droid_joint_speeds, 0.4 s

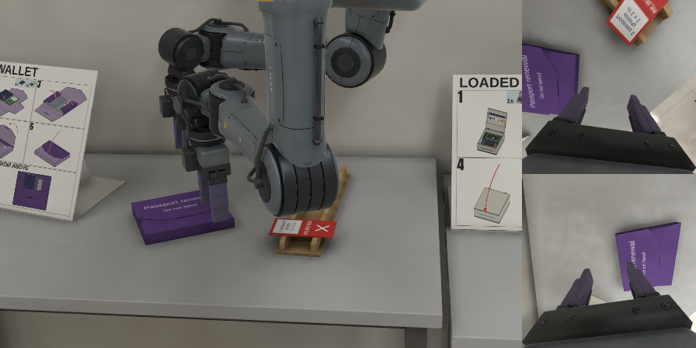R joints 7 -6 3 90 -61 -97 17, 446 -157 908, 6 0 -100, -65 76 -3, 61. L joints -5 8 -47 105 19 -97 69, 294 30 896, -1 1 -100, -66 75 1, 70. Torso joints 593. Base. Camera -360 1237 1585, 38 -82 -42, -92 -39 -6

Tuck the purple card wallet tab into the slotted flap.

[0.00, 0.00, 0.00, 0.00, 0.00, 0.01, 0.00, 0.00, -0.02, 0.03, -0.01, 0.04, 0.01, -0.01, 0.01, 0.00, 0.000, 0.000, 0.000, 0.000]
